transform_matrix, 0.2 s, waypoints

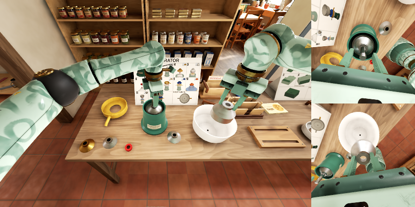R 458 -274 262, 0 1 -100, -64 -77 0, 39. L 545 9 202, 0 1 -100, -97 -26 0, 55. Base. Head 0 46. Camera 154 0 578, 70 0 -72, 0 -100 0
right matrix: 0.767 -0.642 -0.002 0.458 -0.642 -0.767 0.007 -0.274 -0.006 -0.004 -1.000 0.262; gripper: 0.039
left matrix: 0.260 -0.966 0.000 0.545 -0.966 -0.260 0.007 0.009 -0.007 -0.002 -1.000 0.202; gripper: 0.055
base: 0.000 0.000 0.000
head: 0.001 0.801

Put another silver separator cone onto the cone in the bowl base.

right matrix: 0.767 -0.642 -0.001 0.458 -0.642 -0.767 0.007 -0.274 -0.005 -0.004 -1.000 0.262; gripper: 0.000
left matrix: 0.280 -0.960 -0.001 0.534 -0.960 -0.280 0.008 0.030 -0.008 -0.001 -1.000 0.232
